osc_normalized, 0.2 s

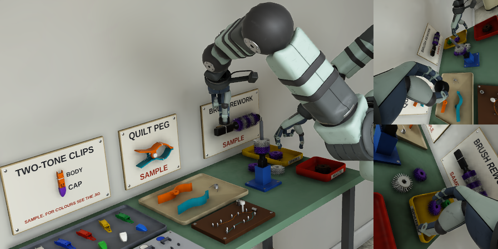R 543 -201 66, 0 0 -100, 87 49 0, 57, tips 12 4 105, 20 74 105, 5 74 105, -8 34 55. L 466 185 275, 0 0 -100, -72 70 0, 22, tips 13 -22 104, 20 -56 105, 5 -57 105, -8 -36 47. Base. Camera -406 1071 641, 72 -62 -29, -67 -74 -8

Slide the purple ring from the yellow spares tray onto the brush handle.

[0.227, -0.012, -0.014, -0.002, -0.003, -0.068, -0.42, 0.000, 0.000, 0.000, 0.000, 0.000, 0.000, 0.000, 0.000, 0.000, 0.000, 0.000, 0.000, 0.000, 0.000, 0.000, 0.000, 0.000, 0.000, 0.82, 0.000, 0.000, 0.000, 0.000, 0.000, 0.000, 0.000, 0.000, 0.000, 0.000, 0.000, 0.000, 0.000, 0.000, 0.000]
